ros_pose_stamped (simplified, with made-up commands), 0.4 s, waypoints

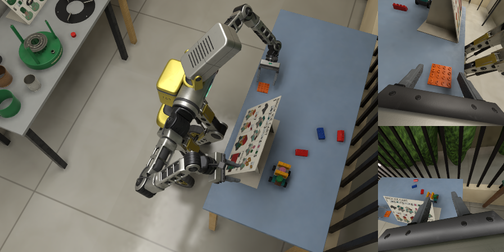R 374 -356 489, 77 28 -57, 34 -94 0, 50. L 321 368 45, 10 -81 -57, -99 -12 0, 84. Base. Camera 433 -816 1914, -20 37 -91, 92 39 -4
right_pose: {position: {x: 0.3742, y: -0.3557, z: 0.4895}, orientation: {x: -0.873, y: -0.154, z: -0.456, w: 0.082}}
right_gripper: {position: 0.0500}
left_pose: {position: {x: 0.3212, y: 0.3676, z: 0.0446}, orientation: {x: 0.664, y: -0.589, z: 0.345, w: 0.307}}
left_gripper: {position: 0.0841}
base: {forward: 0.0000, left: 0.0000, turn_left: 0.000}

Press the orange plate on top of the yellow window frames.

left_pose: {position: {x: 0.3178, y: 0.3534, z: 0.0194}, orientation: {x: 0.665, y: -0.587, z: 0.346, w: 0.306}}
